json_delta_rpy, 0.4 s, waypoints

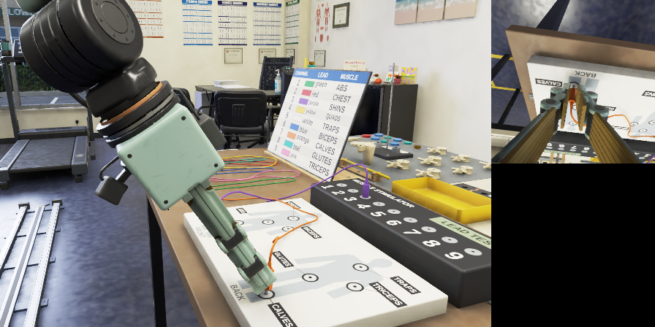R 628 -671 848, 53 1 -85, 0 100 1, 12. Base. Camera 454 -1122 1117, 33 91 -25, 94 -34 0

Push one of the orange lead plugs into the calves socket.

{"arm": {"position": {"x": -0.2, "y": 0.0, "z": -3.4}, "rotation": {"roll": 0.1, "pitch": 0.4, "yaw": 0.0}, "grip": 0.00}, "base": {"forward": -0.1, "left": -0.2, "turn_left": 0.0}}
